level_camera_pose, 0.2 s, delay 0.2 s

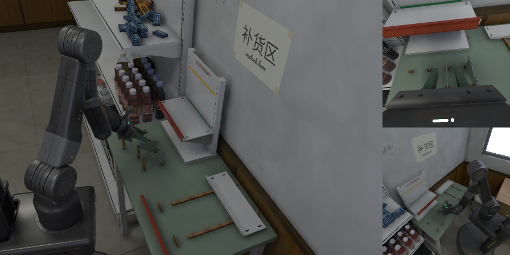R -151 946 1132, 68 66 31, 41 0 -91, 40. Base. Camera 1884, 4 62 79, 100 -6 0
R462736533568566531541500409040 B500500500

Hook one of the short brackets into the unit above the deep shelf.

R466747535
